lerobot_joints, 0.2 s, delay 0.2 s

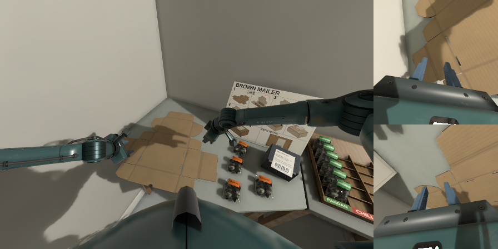R joints 91 34 -115 99 -113 47 21, 527 -105 87, 37 20 -91, -79 58 -19, 41. L joints 83 66 -116 121 25 -50 27, 470 277 81, 64 -3 -77, -66 -54 -52, 42. Torso joints 428. Base. Head 0 43. Camera 112 0 561, 73 0 -68, 0 -100 0
{"right_j1.pos": 91.4, "right_j2.pos": 33.7, "right_j3.pos": -115.3, "right_j4.pos": 98.6, "right_j5.pos": -112.7, "right_j6.pos": 47.1, "right_j7.pos": 20.6, "right_grip.pos": 37, "left_j1.pos": 83.5, "left_j2.pos": 66.5, "left_j3.pos": -116.3, "left_j4.pos": 121.2, "left_j5.pos": 25.2, "left_j6.pos": -49.7, "left_j7.pos": 27.5, "left_grip.pos": 39, "t1.pos": 428.0, "forward.pos": 0.0, "left.pos": 0.0, "turn_left.pos": 0.0, "pan.pos": -0.1, "tilt.pos": 43.0}

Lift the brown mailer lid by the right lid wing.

{"right_j1.pos": 82.4, "right_j2.pos": 43.6, "right_j3.pos": -103.8, "right_j4.pos": 90.8, "right_j5.pos": -82.3, "right_j6.pos": 33.9, "right_j7.pos": 3.3, "right_grip.pos": 46, "left_j1.pos": 75.5, "left_j2.pos": 70.2, "left_j3.pos": -124.5, "left_j4.pos": 139.2, "left_j5.pos": -5.3, "left_j6.pos": -60.3, "left_j7.pos": 21.1, "left_grip.pos": 87, "t1.pos": 426.9, "forward.pos": -0.1, "left.pos": 0.0, "turn_left.pos": 0.0, "pan.pos": -0.1, "tilt.pos": 42.9}
